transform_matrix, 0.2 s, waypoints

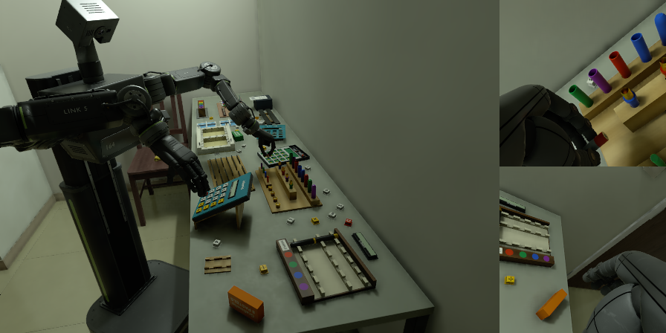R 527 -200 291, 0 0 -100, 100 0 0, 81, tips 13 -10 103, 18 89 104, 3 90 105, -11 90 102, -24 88 86. L 447 407 87, 2 -3 -100, -78 -63 0, 6, tips 12 -31 105, 20 -48 105, 5 -49 105, -9 -36 47, -19 -35 42. Base. Camera 946 -682 640, -42 79 -45, 89 44 -7
right matrix: 0.000 1.000 -0.002 0.527 1.000 0.000 0.000 -0.200 0.000 -0.002 -1.000 0.291; gripper: 0.081; thumb: 0.013 -0.010 0.103; index: 0.018 0.089 0.104; middle: 0.003 0.090 0.105; ring: -0.011 0.090 0.102; little: -0.024 0.088 0.086
left matrix: 0.625 -0.780 0.022 0.447 -0.779 -0.626 -0.035 0.407 0.041 0.005 -0.999 0.087; gripper: 0.006; thumb: 0.012 -0.031 0.105; index: 0.020 -0.048 0.105; middle: 0.005 -0.049 0.105; ring: -0.009 -0.036 0.047; little: -0.019 -0.035 0.042
base: 0.000 0.000 0.000

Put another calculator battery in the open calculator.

right matrix: 0.000 1.000 -0.001 0.527 1.000 0.000 0.000 -0.200 0.000 -0.001 -1.000 0.291
left matrix: 0.645 -0.763 0.038 0.463 -0.762 -0.646 -0.049 0.518 0.062 0.003 -0.998 0.071; gripper: 0.000; thumb: 0.013 -0.039 0.101; index: 0.019 -0.045 0.104; middle: 0.005 -0.044 0.103; ring: -0.009 -0.036 0.046; little: -0.018 -0.035 0.042
base: 0.000 -0.001 0.000
